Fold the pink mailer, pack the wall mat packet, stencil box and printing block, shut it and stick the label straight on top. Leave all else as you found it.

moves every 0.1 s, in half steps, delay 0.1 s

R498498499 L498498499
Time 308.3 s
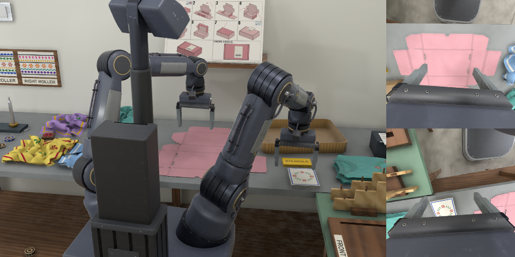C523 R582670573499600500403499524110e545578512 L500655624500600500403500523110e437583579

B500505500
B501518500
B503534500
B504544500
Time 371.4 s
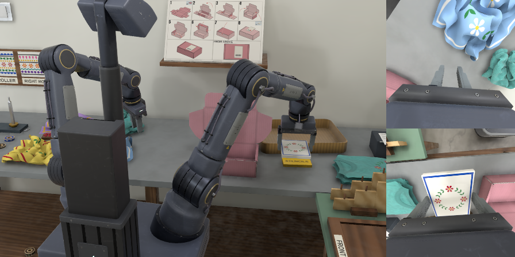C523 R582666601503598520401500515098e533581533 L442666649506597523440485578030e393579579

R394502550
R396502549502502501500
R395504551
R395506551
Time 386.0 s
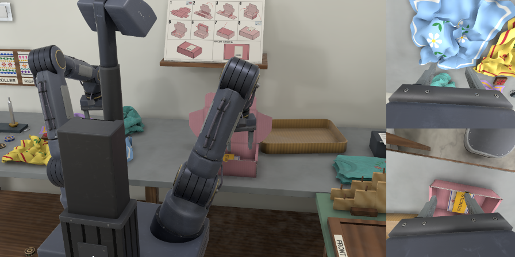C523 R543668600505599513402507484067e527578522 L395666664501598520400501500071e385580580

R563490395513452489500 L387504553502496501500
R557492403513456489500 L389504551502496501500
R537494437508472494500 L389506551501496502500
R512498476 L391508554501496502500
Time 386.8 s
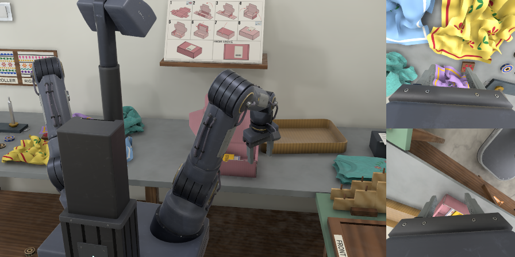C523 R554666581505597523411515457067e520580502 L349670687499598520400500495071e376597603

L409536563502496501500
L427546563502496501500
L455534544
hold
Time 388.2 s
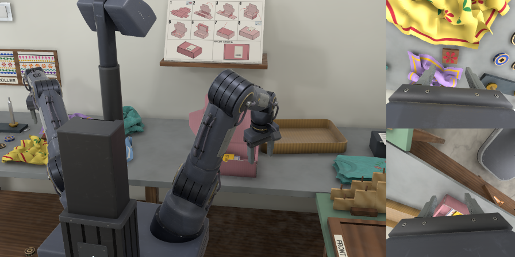C523 R554666581506597523411515457067e520580502 L333679700498598521400500492071e368617617

L501552502
L501566502
L502556501
L502542499
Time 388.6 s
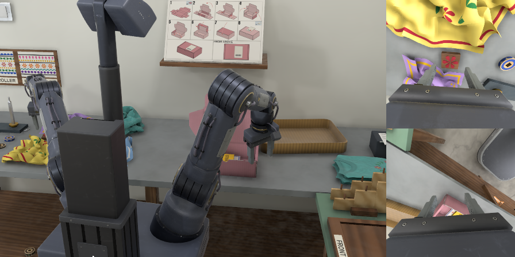C523 R554666581506597523411515457067e520580502 L333689700499598521400500492068e368620619

L501526498
L499518498
L499516498
L501510498
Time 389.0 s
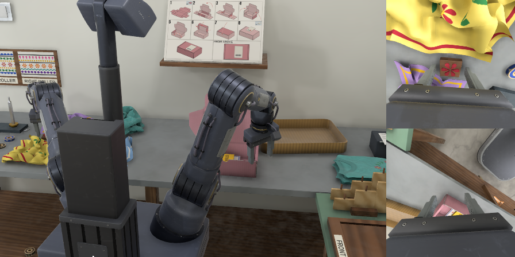C523 R554666581506597523411515457067e520580502 L333695700498598521400500492068e367621619

hold
hold
L501498498500498500497
hold
L501498498500500500500
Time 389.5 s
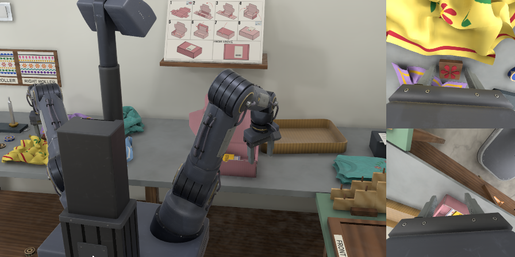C523 R554666581506597523411515457067e520580502 L333697700498598521400500491068e368621619

hold
L501498498500500500497
L501498498500500500497
hold
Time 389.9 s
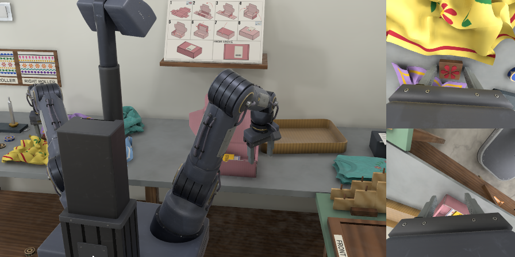C523 R554666581506597523411515457067e520580502 L333697700498598521400500491062e368621619

L501498498500500500497
hold
L501498498500500500497
hold
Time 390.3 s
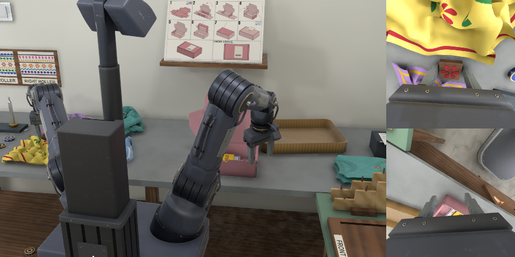C523 R554666581506597523411515457067e520580502 L333697700498598520400500491056e368621619

L501498498500500500497
hold
L501498498502500501497
hold
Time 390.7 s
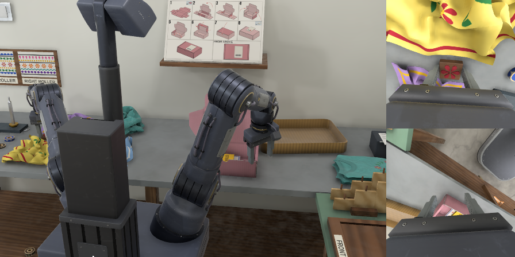C523 R554666581506597523411515457067e520580502 L333697700498598520400500491052e368621619

L501498498500500500497
hold
hold
hold
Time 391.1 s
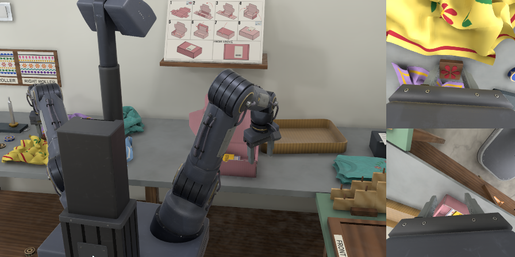C523 R554666581506597523411515457067e520580502 L333697700498598521400500491051e368621619

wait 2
L501480498
L501458498
L499428496
L501406490
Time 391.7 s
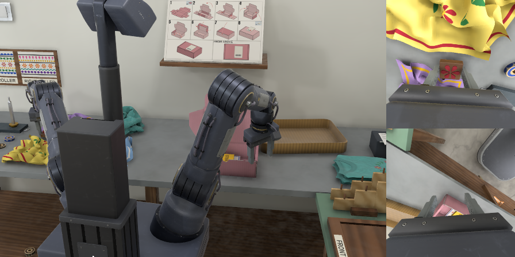C523 R554666581506597523411515457067e520580502 L333689700498598521400500491051e368619618

L510398470
L525408451500502500500
L558434439
L591462437500504500500
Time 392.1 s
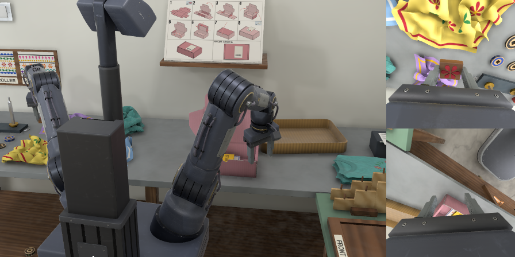C523 R554666581506597523411515457067e520580502 L339670692499598521400500492051e372603608

L609482440e548420434
L610488442498504499500
L610490442498504499500
L612492443500504500500
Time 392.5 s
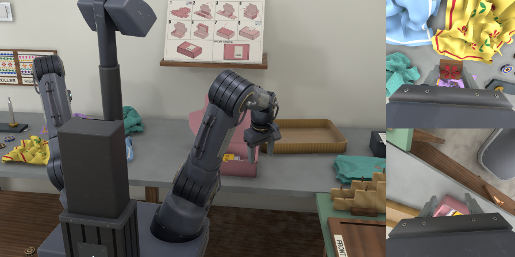C523 R554666581506597523411515457067e520580502 L362667679499598521400500495051e381588594

L612494443500504500500
L614494443498504499500
L614494445498504499500
L611494447500506500500
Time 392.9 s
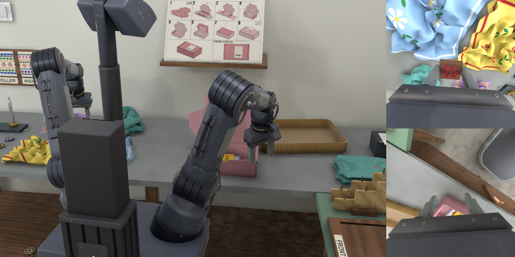C523 R554666581506597523411515457067e520580502 L386666668499598521400499498051e384581582

L614496445
L616496446501504498500
L613496449499504498500
L613496449498504499500
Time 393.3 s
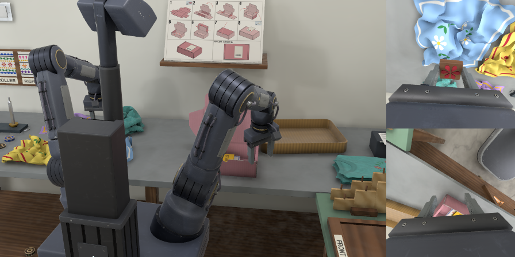C523 R555666581505597523411515457067e520580502 L411666657500598521400500501051e387578576

L613498449498504499500
L614498452500504500500
L616498454501506498500
L618498453
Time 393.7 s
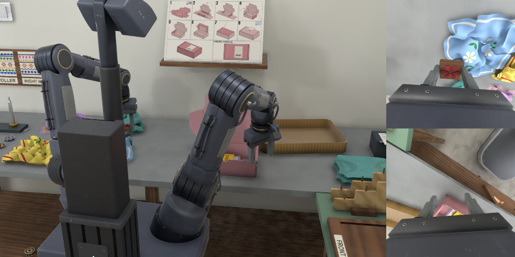C523 R555666581505597523411515457067e520580502 L435665647501598521400500504051e393577576

R498498499 L617498457500504500500
L618498459500506500500
L618500461
L617500465501504498500e575508505
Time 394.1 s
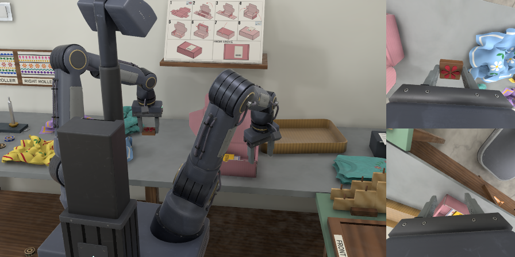C523 R555666581505597523411515457067e520580502 L460666638501598521400499507051e406578578

L621500466501506498500e583514506
L622500470500506500500
L623502475498506499500
L622502478501504498500
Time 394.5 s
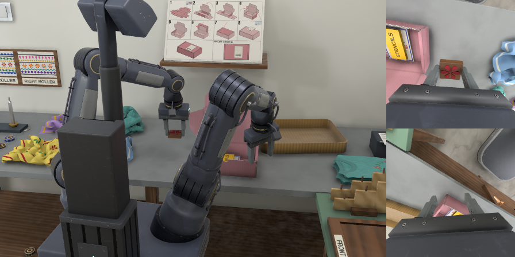C523 R555666581505597523411515457067e520580502 L487666632502598520401499511051e424582579

L622506483501504498500
L620508484501506498500
L620514486501506498500
L615520487501506498500
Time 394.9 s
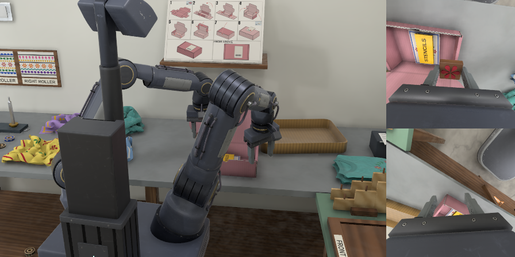C523 R555666581505597523411515457067e520580502 L513668629503598520401500515051e444592581

L600536489
L575548491501504498500
L543552495
L513546499
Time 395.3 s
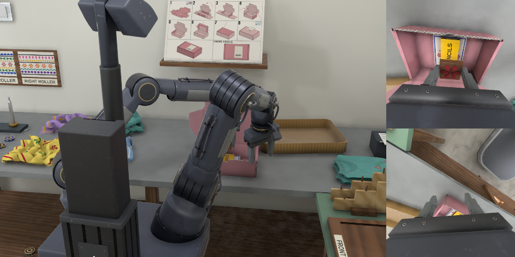C523 R555666581505597523411515457067e520580502 L530678627503598520402500518051e458605583

L498546499
L498548499
L498544499
L498528499
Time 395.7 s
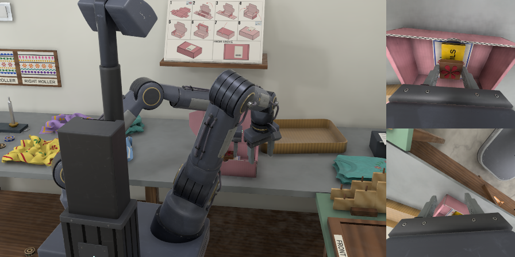C523 R555666581505597523411515457067e520580502 L530689627504598520402500518051e460608583

L496512499
hold
hold
hold
hold
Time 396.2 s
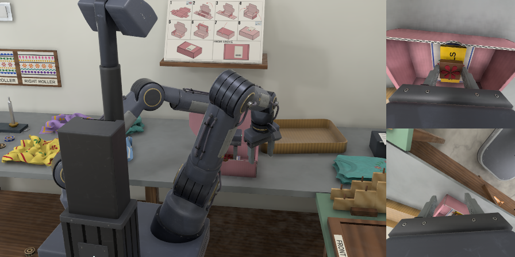C523 R555666581505597523411515457067e520580502 L530690627504598520402500518051e460608584

hold
L496500499
hold
hold
hold
L496498499500500500512
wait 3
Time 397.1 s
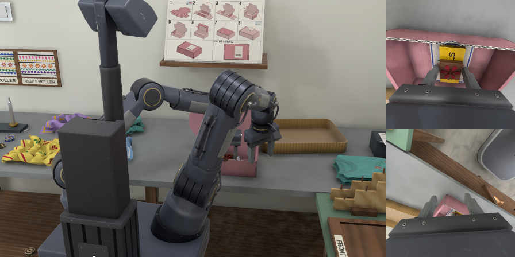C523 R555666581505597523411515457067e520580502 L530690627504598520402500518063e460608584

hold
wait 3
L499476498
L498436499
L498402499
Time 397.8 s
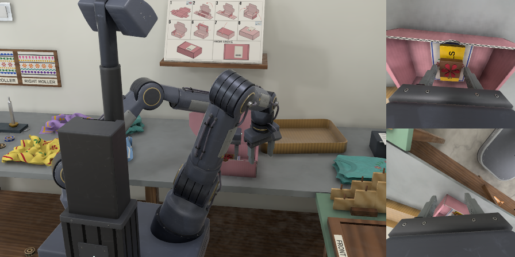C523 R555666581505597523411515457067e520580502 L530684627504598520402500518063e458606583

L499390498
L499414498
L499456498
L498490499
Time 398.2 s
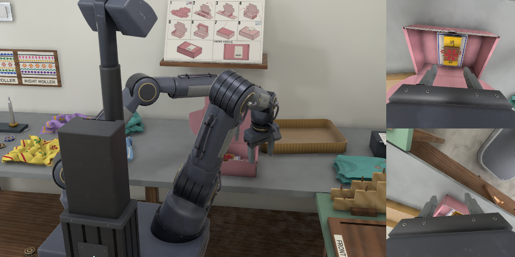C523 R555666581505597523411515457067e520580502 L530667627504598520402500518063e456603582

hold
hold
B499496500
B495486500
B491472500
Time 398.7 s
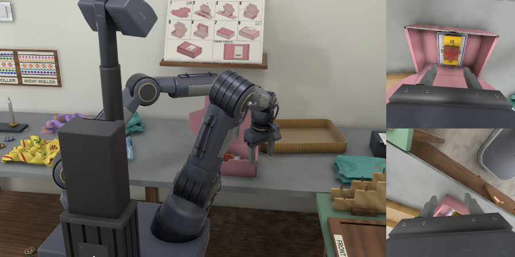C523 R555666581506597523411515457067e522580501 L530667627504598520402500518063e459603581

L502498494 B486459500
B483449500
B482445500
B482445500
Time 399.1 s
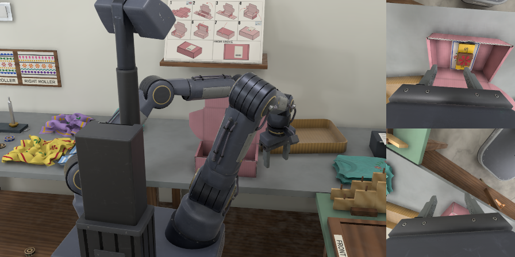C523 R572666570505597523411515457067e540580489 L547667616504598520402500518063e477603569

B483449500
B486458500
B490469500
B494484500
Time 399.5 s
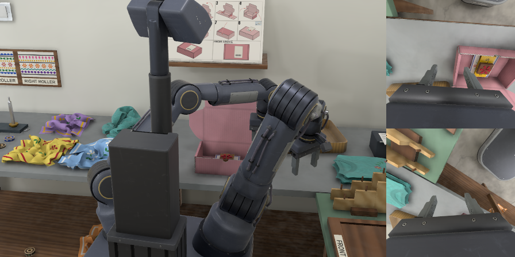C523 R592666559505597523411515457067e557580479 L567667604504598520402500518063e493603559

hold
hold
hold
hold
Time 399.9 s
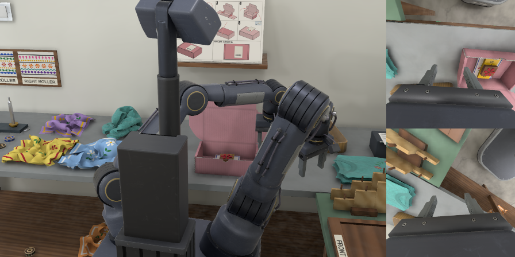C523 R592666558506597523411515457067e558580479 L566667604504598520402500518063e494603559

hold
hold
hold
R472476534505490495460 L455486521504526493471
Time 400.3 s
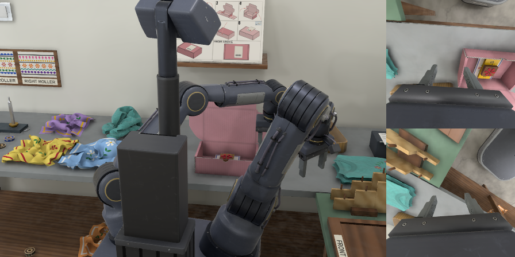C523 R592666558505597523411515457067e558580479 L567667604504598520402500518063e494603559

R447454569510480492460 L414472543509550488500
R429444587511476489460 L388462557510562484500
R432446585511476489500 L395466551510562484500
R434446586513476491500 L395466553510562484500
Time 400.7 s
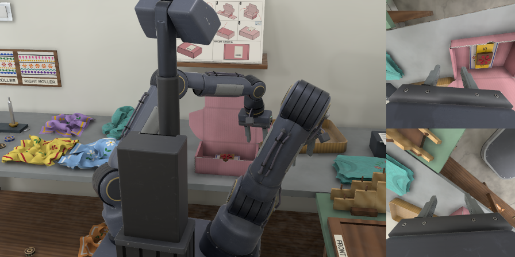C523 R582658572508595530419523447061e561580482 L550662613520596522414506550035e468588564

R434446586513476491460 L397466551510562484500
R436448584513476491460 L399466554512562487500
R434448586513476491500 L399466554512562487500
R434450586513476491500 L400466556510562486500
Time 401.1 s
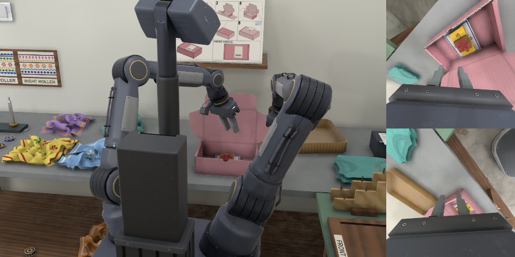C523 R568647590508592539431533436026e563579492 L529655624539591516446509583034e442585570

R433450588511474489500 L399466560510562484500
R435450588511474489500 L402466565512562485500
R435450588511476489500 L409468569512562485500
R437452589509476488500 L428470582510558486500
